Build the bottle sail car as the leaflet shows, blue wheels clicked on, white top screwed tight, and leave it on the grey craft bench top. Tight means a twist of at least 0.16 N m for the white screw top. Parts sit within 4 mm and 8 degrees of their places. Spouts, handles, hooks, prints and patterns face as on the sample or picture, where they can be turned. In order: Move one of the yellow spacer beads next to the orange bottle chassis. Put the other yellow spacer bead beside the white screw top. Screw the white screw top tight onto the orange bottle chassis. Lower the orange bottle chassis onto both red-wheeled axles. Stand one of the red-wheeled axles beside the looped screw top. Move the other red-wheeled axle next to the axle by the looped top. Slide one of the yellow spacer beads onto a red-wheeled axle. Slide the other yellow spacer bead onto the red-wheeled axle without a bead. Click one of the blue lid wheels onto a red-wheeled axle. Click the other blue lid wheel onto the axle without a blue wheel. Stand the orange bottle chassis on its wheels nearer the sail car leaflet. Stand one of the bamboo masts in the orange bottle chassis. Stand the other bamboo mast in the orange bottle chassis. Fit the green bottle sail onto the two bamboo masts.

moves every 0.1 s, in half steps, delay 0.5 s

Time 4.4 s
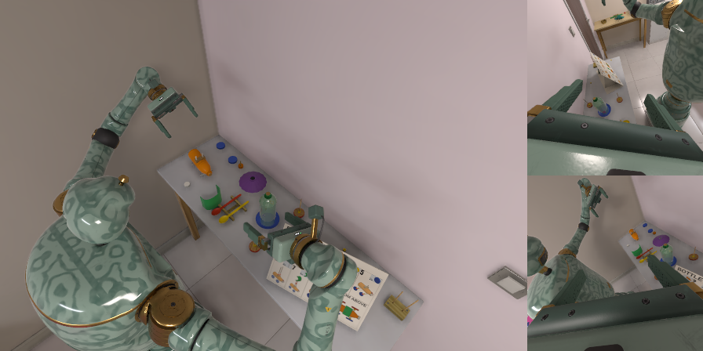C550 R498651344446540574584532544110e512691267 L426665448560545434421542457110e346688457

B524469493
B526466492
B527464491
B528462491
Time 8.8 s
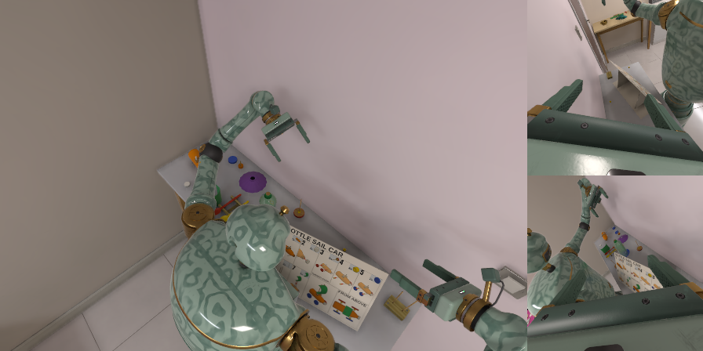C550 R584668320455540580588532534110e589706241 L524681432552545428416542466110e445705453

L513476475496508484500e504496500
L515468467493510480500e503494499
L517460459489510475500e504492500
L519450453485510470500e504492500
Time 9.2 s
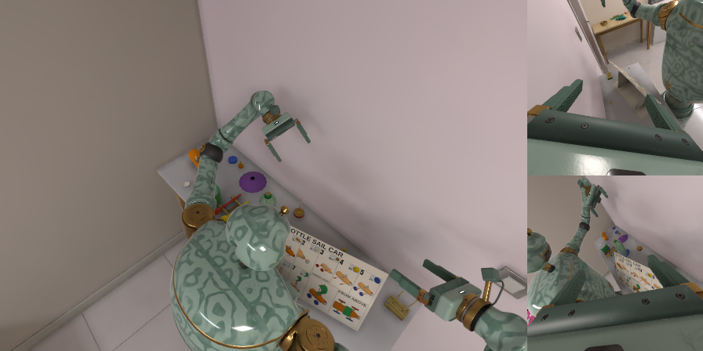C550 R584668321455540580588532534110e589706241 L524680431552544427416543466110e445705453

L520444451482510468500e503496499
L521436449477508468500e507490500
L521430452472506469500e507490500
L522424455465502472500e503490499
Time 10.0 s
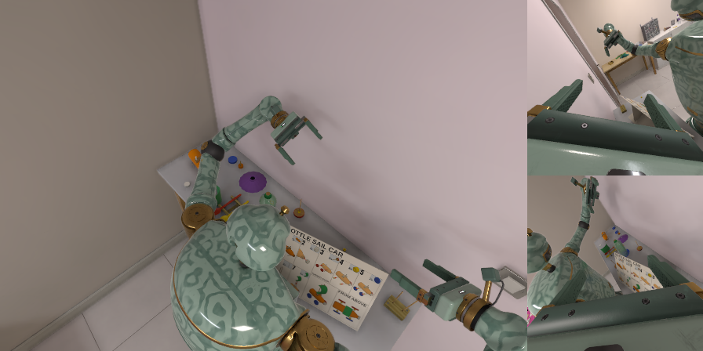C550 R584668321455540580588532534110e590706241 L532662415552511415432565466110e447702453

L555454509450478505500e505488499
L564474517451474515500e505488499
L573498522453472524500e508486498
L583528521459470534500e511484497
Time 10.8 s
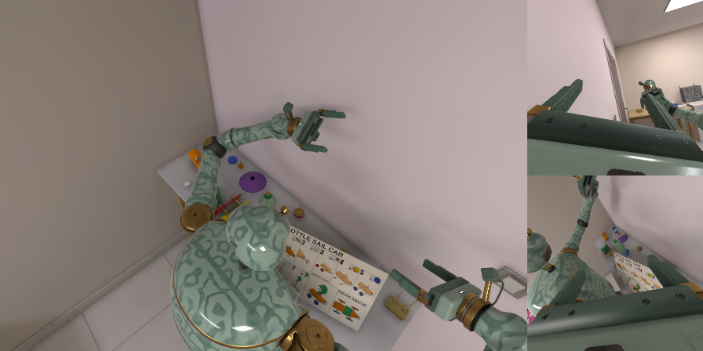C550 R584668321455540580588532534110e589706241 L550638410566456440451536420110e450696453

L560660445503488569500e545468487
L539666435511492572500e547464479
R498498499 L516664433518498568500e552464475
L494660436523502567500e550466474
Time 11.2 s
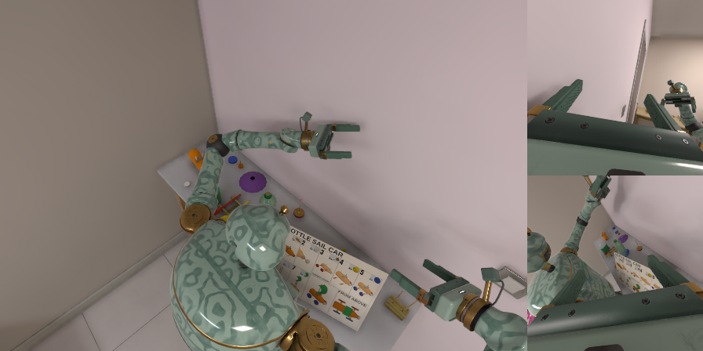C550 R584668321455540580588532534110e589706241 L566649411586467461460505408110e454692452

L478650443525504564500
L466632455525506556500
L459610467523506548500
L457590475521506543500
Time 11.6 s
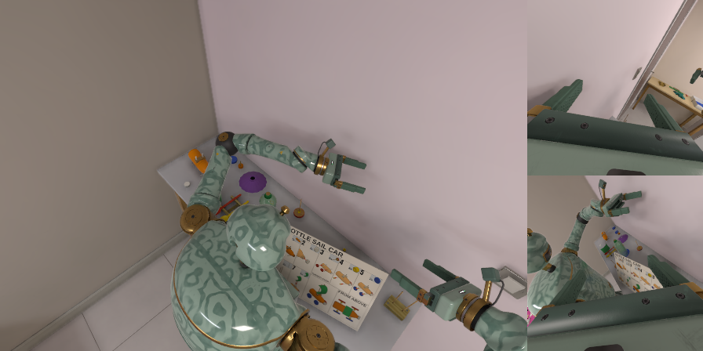C550 R584668321455540580588532534110e590706242 L580685399594518471473489404110e463687449

L462570482519506535500
L468550488514506527500
L476532493509504517500
L488516497504502509500
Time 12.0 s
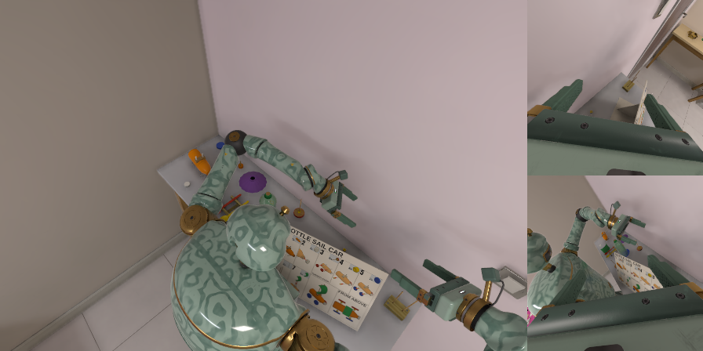C550 R584668321455540580588532534110e590706242 L576713390579556475474493404110e473681444

hold
hold
hold
hold
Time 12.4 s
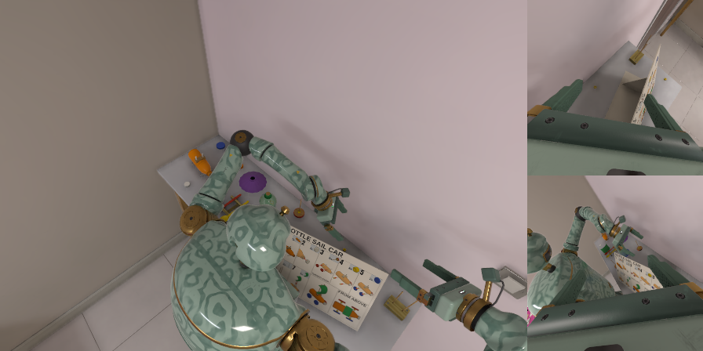C550 R584668321455540580588532534110e590706242 L568730385559578481470499404110e478677440

hold
hold
L497498501
hold
L498498499
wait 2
L501510503
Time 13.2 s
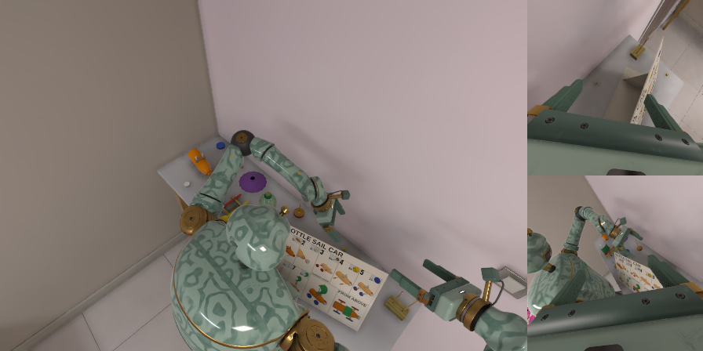C550 R584668321455540580588532534110e590706242 L567731385557580482470500405110e479677439

L504526505500500500486
L512548512
L516566516500500500487
L521584519
L523596523501500498486e520560505
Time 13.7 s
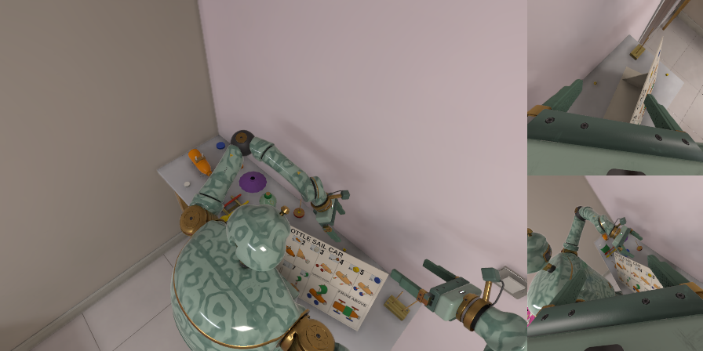C550 R584668321455540580588532534110e590706242 L567731385557580482470500405110e479677439

L523600523
L523602523501500498486
L523602523
L523602523500498500487
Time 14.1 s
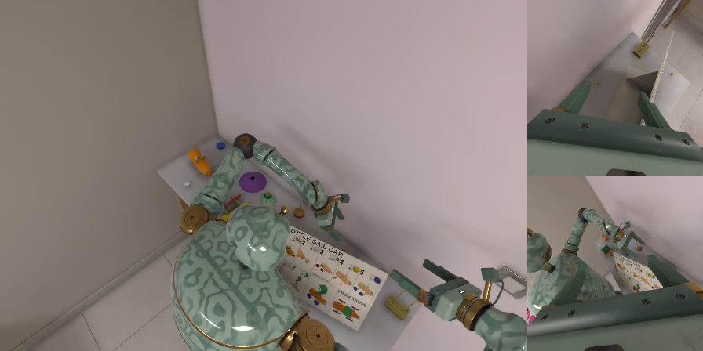C550 R584668321455540580588532534110e590706242 L569740387557580481470499405083e481683440

L523600523
L523598523501500498486
L523588520501500498500
L519576518
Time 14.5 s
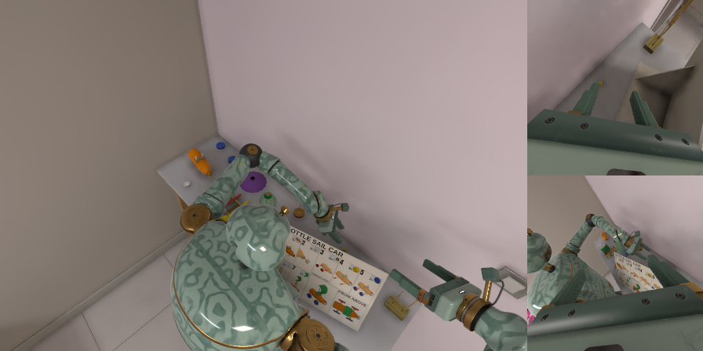C550 R584668321455540580588532534110e590706242 L575761392557580482470500405055e486697441

L513554513
L508534510
L504514505
hold
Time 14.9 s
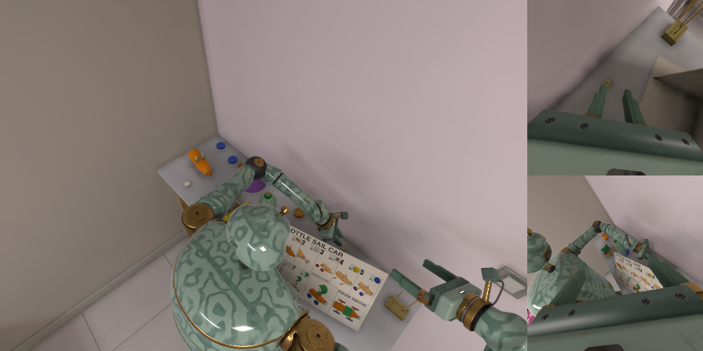C550 R584668321455540580588532534110e590706242 L580783397557580482470500405028e489712439

hold
hold
hold
L506504497
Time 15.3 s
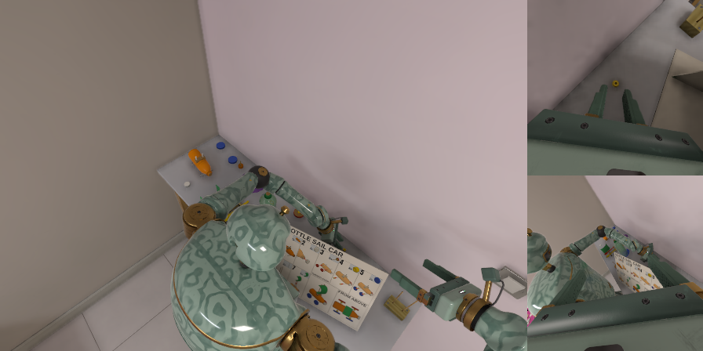C550 R584668321455540580588532534110e590706242 L583795400558580482470500404028e492720436

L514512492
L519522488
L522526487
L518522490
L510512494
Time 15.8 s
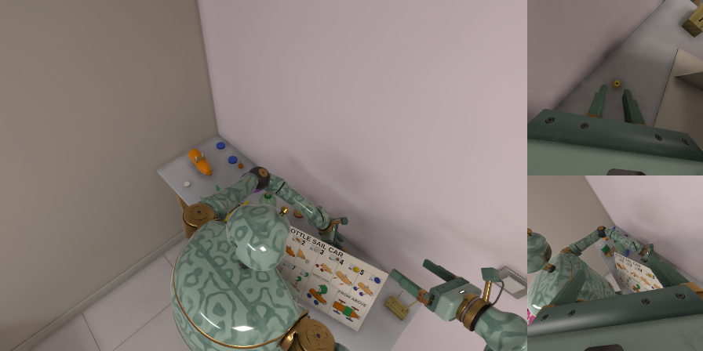C550 R584668321455540580588532534110e590706242 L584796400558580482471500404028e492721435

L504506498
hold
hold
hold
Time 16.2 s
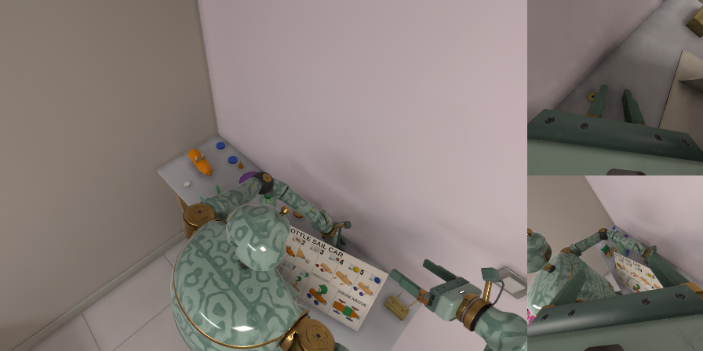C550 R584668321455540580588532534110e590706242 L588801398558580482470500404028e495724431

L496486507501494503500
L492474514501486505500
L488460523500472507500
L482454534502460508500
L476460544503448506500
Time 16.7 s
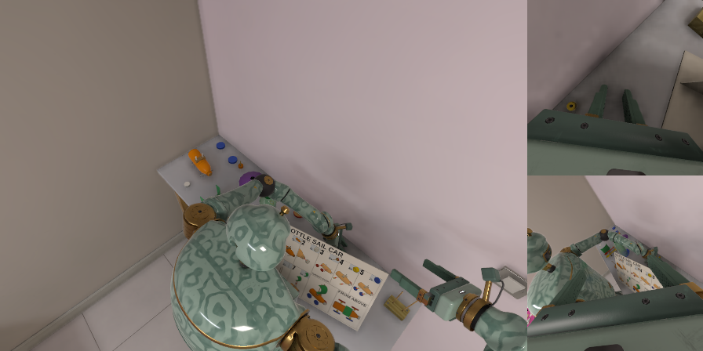C550 R584668321455540580588532534110e590706242 L589802397558580482471500404028e497726429

L474476547503440502500
L477498547502442497500
L479516539502450492500
L485522526502464492500
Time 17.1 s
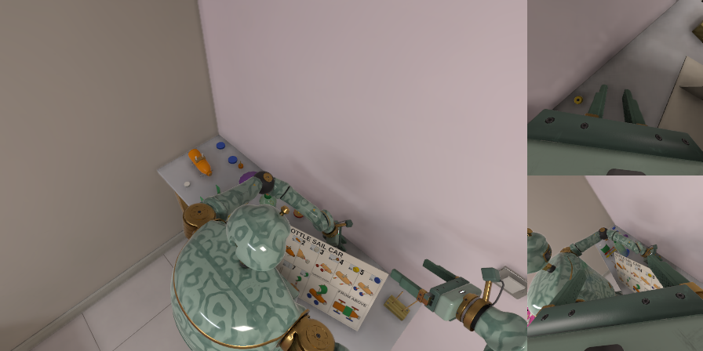C550 R584668321455540580588532534110e590706242 L587798400557582489481500402028e496722431

L491518515501478494500
L495510509500490496500
hold
hold
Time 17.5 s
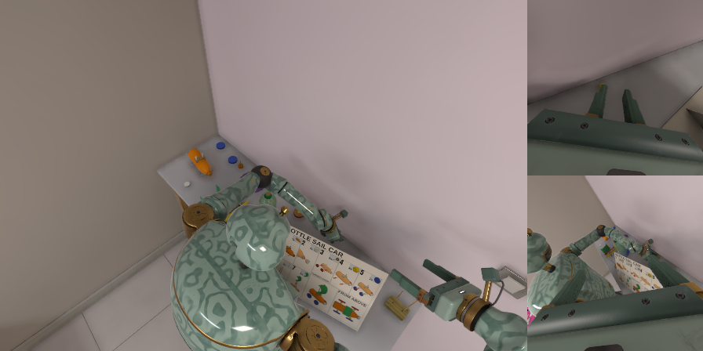C550 R584668321455540580588532534110e590706242 L583792410555583512520501402028e494718434

hold
L506506501
L512514503
L517524503499498502500
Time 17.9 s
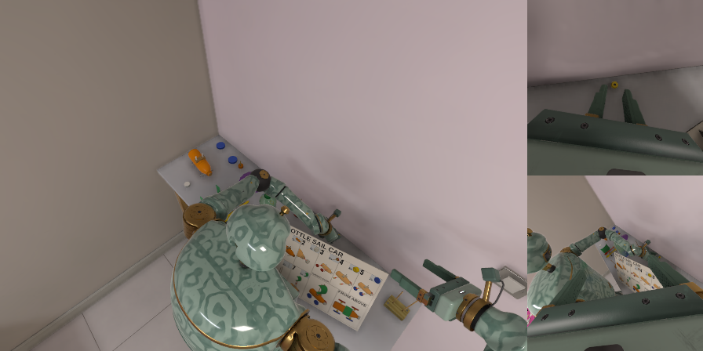C550 R584668321455540580588532534110e590706242 L580796414556580523538500408028e493723434

L519526504
L516522505500500500500
L510512503
L503504502
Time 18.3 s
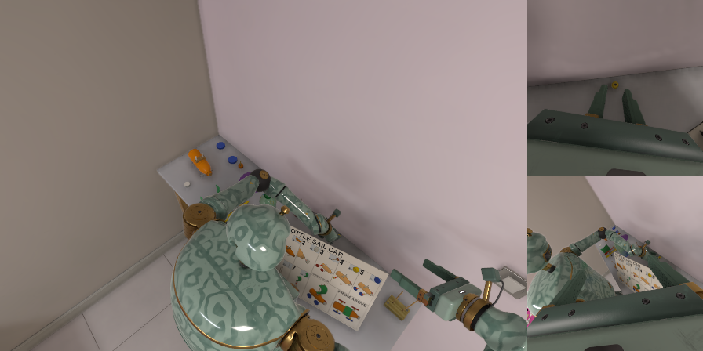C550 R584668321455540580588532534110e590706242 L581797414556580523538500408028e493723434

hold
L500500500
hold
L500500500
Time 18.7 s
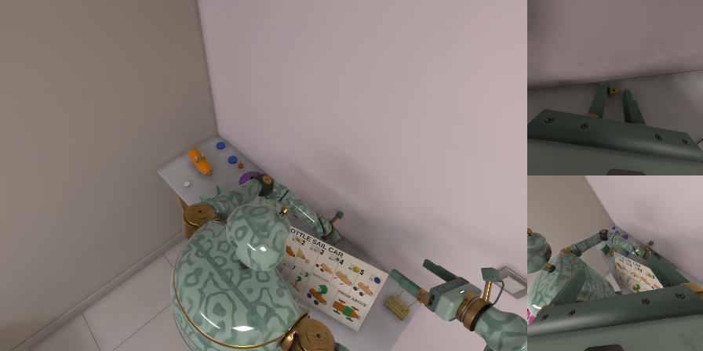C550 R584668321455540580588532534110e590706242 L585802415555580523539500408028e496727430

L502504501
L505510503
L507510504
L508508502
L505508503
L505508503500500500484
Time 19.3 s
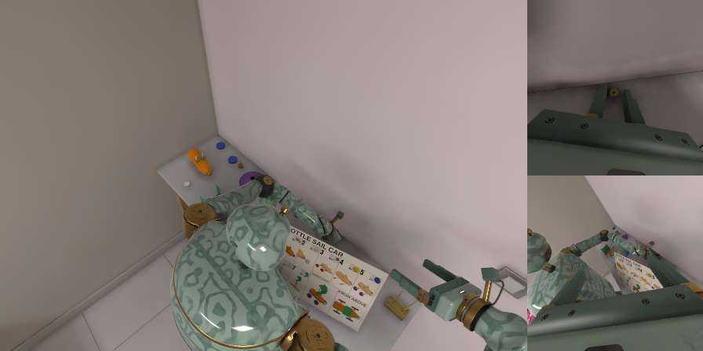C550 R584668321455540580588532534110e590706242 L585803416555580523539500408028e496727430

hold
L501508505
L500508504500500500497
hold
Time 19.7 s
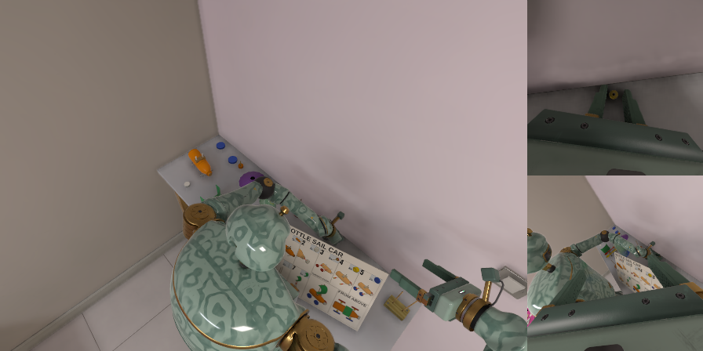C550 R584668321455540580588532534110e590706242 L586804416555580523539500408028e497728428

hold
hold
hold
L499500502
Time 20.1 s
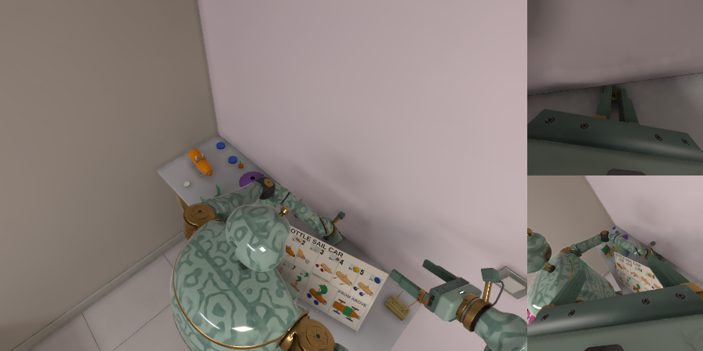C550 R584668320455540580588532534110e590706241 L587804416556580523538500408014e497728428

L498490503
L497470505e498474511
L492448505500498500500
L479434508500496500500
L464424518500494500500
L445416530500490500500
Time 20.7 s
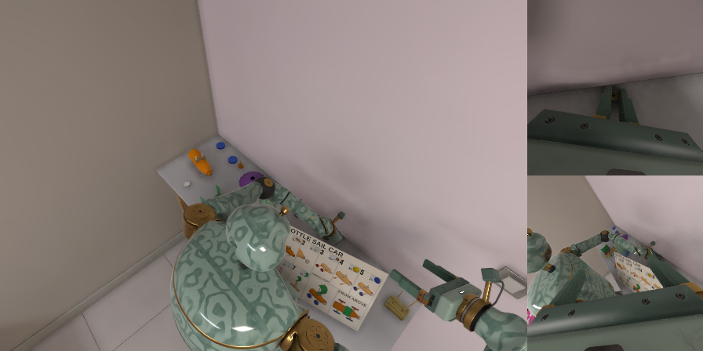C550 R584668321455540580588532534110e590706242 L587804416556580523538500408014e497728429

L430410535500488500500
L421408539500486500500
L417406542499486502500
L416410543501486503500
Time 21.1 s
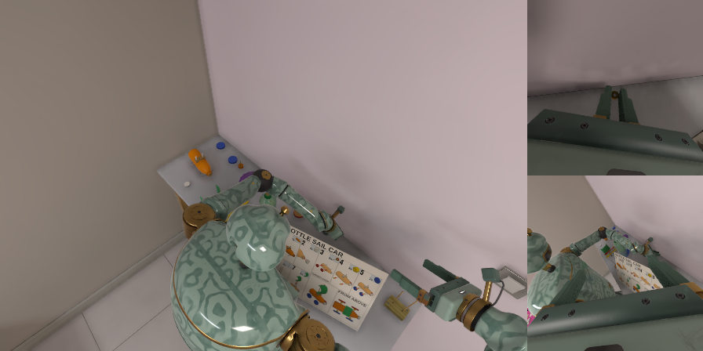C550 R584668321455540580588532534110e590706241 L584793418555580524540500408014e495721432

L414416547502484501500
L406426549500482500500e410446526
L398436551499482502500e399452522
L393450555499482502500
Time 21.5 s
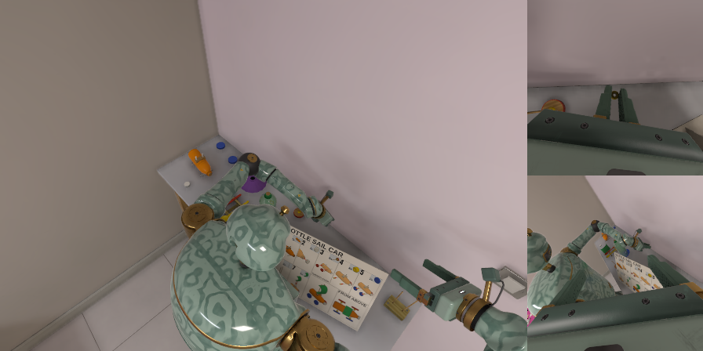C550 R584668321455540580588532534110e590706241 L569774425553580529548499412014e483709443

L388460557499480502500
L384470559501478503500
L384474559501478503500
L381478560501480503500
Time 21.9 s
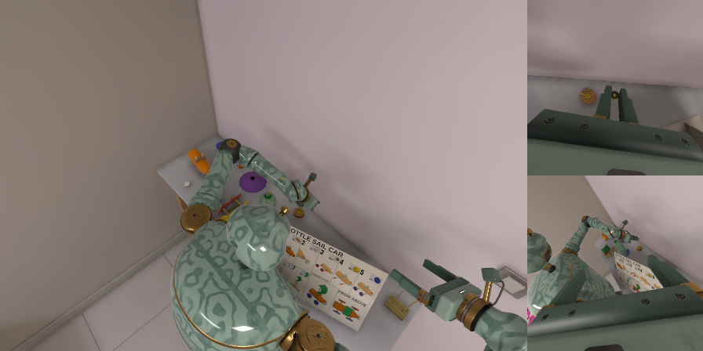C550 R584668321455540580588532534110e590706242 L550757435550579535558499418014e465697450

L379482559499480502500
L378486560500478500500
L378488560500478500500
L378492560501478503500
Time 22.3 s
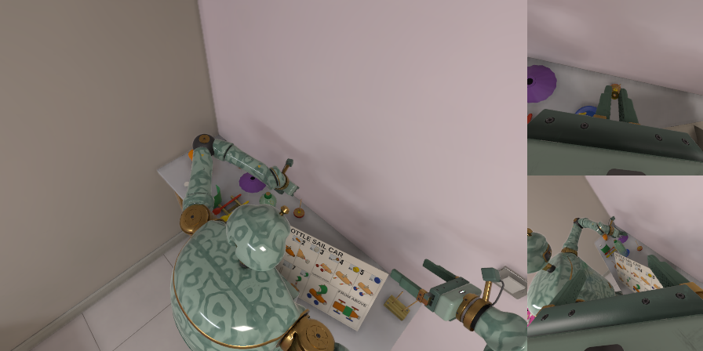C550 R584668321455540580588532534110e589706241 L527749447544580541569500427014e441693452

L378496560501478503500
L379498559500478500500
L378502560500478500500e421552425
L378506560501480503500e437550430
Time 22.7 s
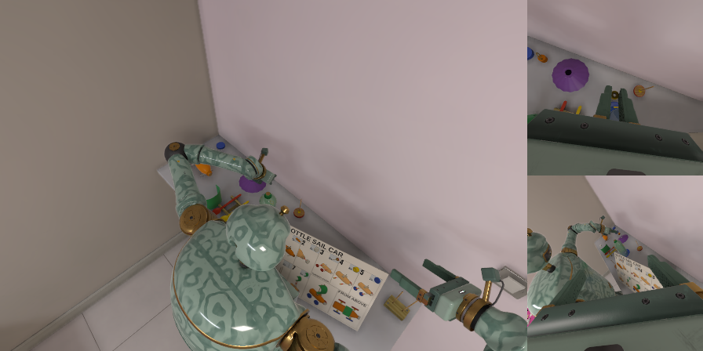C550 R584668321455540580588532534110e589706241 L502745459538580547578499438014e413698447

Re498498499 L379510559501480503500e449546433
L379514559500478500500e459538436
L382514558500478500500e468534444
L380520557501480503500e476530451
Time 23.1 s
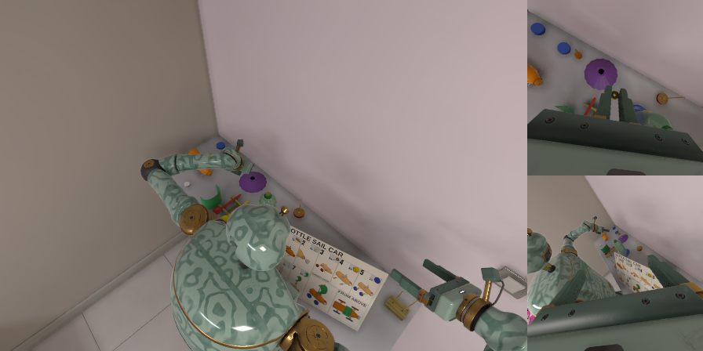C550 R584668321455540580588532534110e590706241 L477745472530580552587499451014e392708433

L383524556502480501500e482526457
L383530556502480501500e486524464
L387534554502480501500e494522475
L392546552500480500500e497520482
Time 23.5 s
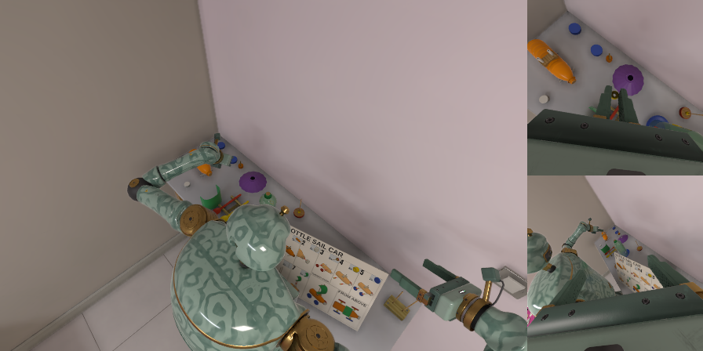C550 R584668321455540580588532534110e590706242 L452747484522580556593499464014e380717419

L399558549500482500500e500518488
L404572545502482501500e503518495
L410582542502484501500e508522502
L415586542502484501500e511520509
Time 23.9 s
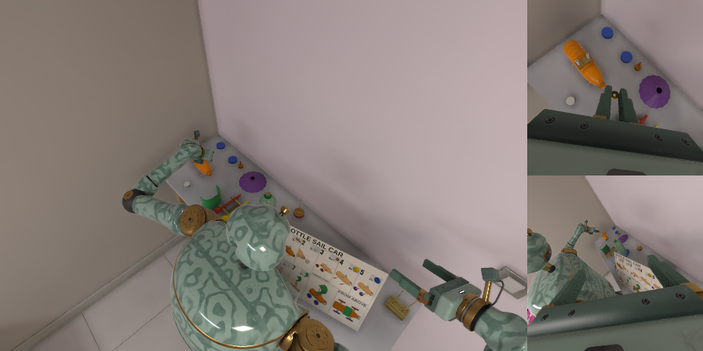C550 R584668321455540580588532534110e590706241 L427753496514580558597500477014e376723410

L416588541502486501500e514518515
L419588538502486501500e519520523
L429584534502488501500e522516529
L444576527502490501500e522514529
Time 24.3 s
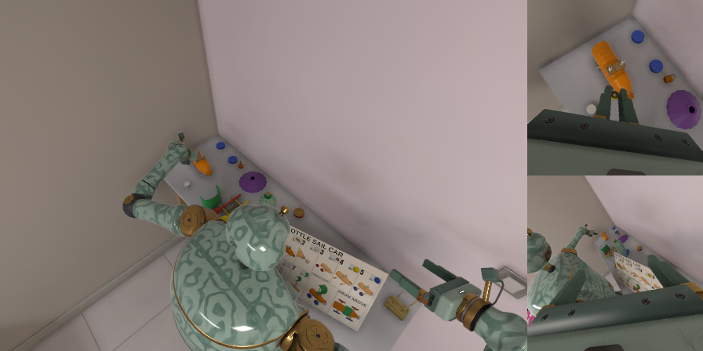C550 R584668321455540580588532534110e589706241 L406766506506580559600500490014e376727407

L461562519502492501500e521514524
L479544511
L492526505
L497512501
